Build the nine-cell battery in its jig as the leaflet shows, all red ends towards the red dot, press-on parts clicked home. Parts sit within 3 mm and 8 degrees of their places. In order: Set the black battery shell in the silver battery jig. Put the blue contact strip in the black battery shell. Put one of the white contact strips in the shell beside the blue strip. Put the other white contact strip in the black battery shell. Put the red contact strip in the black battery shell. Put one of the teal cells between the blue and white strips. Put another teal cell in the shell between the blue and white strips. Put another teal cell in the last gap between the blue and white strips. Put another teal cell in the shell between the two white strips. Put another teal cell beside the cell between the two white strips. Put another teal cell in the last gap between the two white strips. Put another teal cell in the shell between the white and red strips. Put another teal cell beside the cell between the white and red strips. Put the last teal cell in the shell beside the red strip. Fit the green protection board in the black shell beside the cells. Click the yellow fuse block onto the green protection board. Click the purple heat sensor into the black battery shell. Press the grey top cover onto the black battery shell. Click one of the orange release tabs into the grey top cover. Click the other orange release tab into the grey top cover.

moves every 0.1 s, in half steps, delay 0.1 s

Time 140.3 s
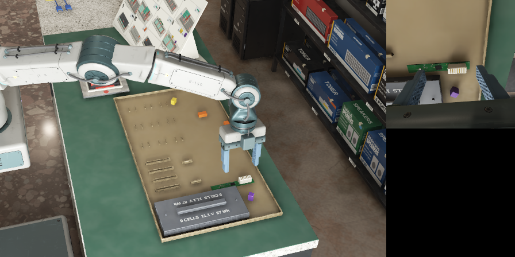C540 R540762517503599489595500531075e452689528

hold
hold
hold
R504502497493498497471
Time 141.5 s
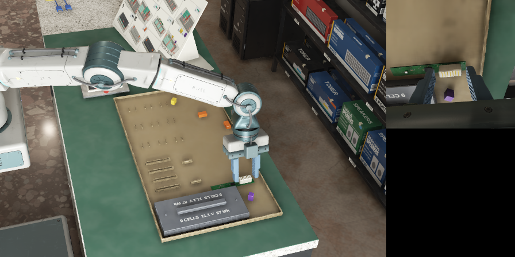C540 R543769516507598479595500531046e453691531

hold
hold
R500500502500500500460
R500500502500500500460
R500500500500500500467
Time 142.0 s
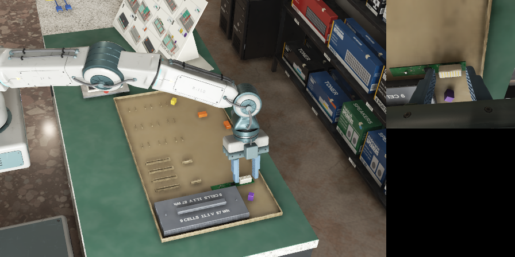C540 R543769516507598479595500531033e453691531

hold
R498488500
R496466503
R484450521500494502500
R461450552501484504500
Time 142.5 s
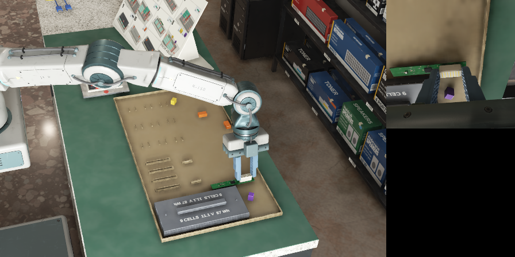C540 R542765516507598479595500531033e452685531

R441460576501476506500e462396503
R431474587501472506500
R429488589501470506500
R430494593502470508500
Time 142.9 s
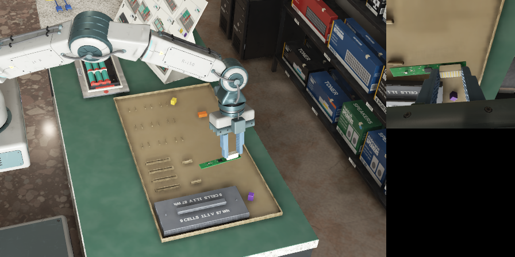C540 R531758529507598481589502545033e445669532

R428496593502472508500
R430498591501472506500
R430500591501470506500
R430500591501470506500
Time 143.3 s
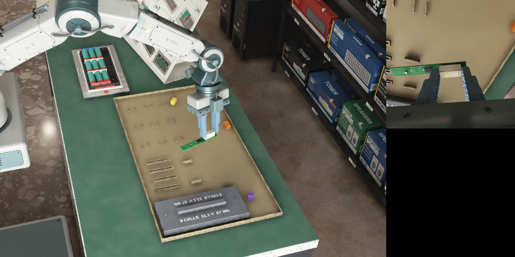C540 R514757551507598483575506565033e437654539

R430500591503472506500
R428500591503472506500
R427500589501472506500
R428500591501470506500
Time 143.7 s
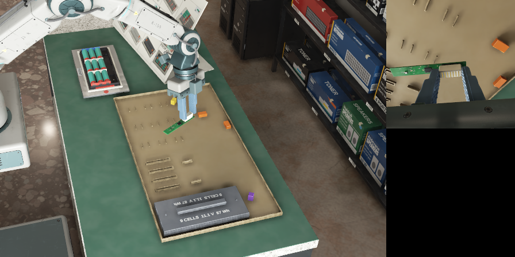C540 R501757568507599486562507578033e433648543

R430500591501470506500
R430500591501470504500
R430500591503472504500
R428500591503472504500e489492529
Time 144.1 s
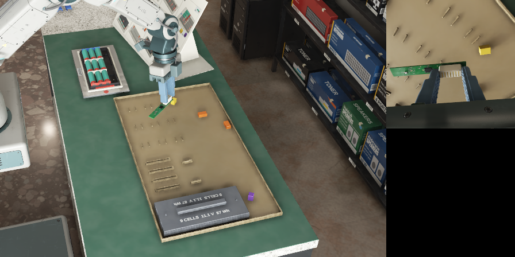C540 R484757590507599488540509591033e428643553

R427500589501470504500
R429500589501470504500
R428500591503472504500
R428500591503472504500
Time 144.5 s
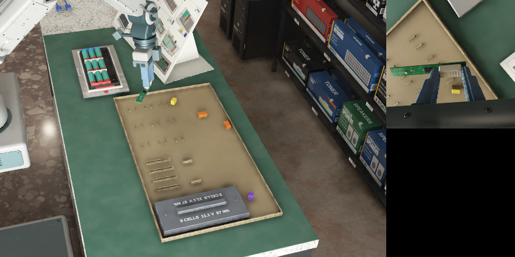C540 R471757606506599490522509597033e427642558

R427500589501470504500
R428500591501470504500
R430500591503472504500
R430500591503472504500
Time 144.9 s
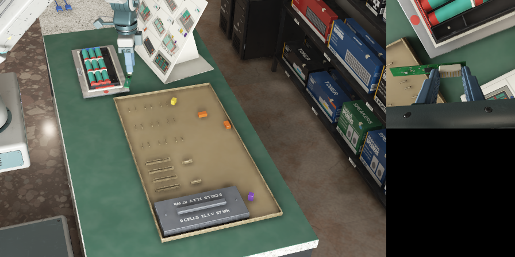C540 R454757628506600492498508600033e425643570

R429504589502470502500
R427510589502470502500
R439514577502476502500
R456518555502482502500
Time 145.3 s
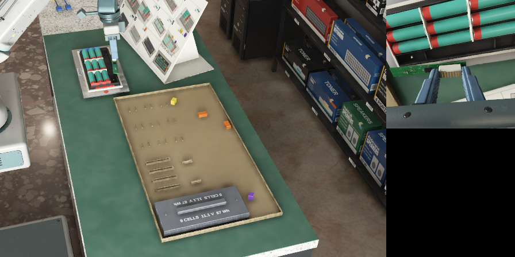C540 R440758645506600495479506598033e424646579

R473516532502490502500
R490508512500496500500
R498502502
hold
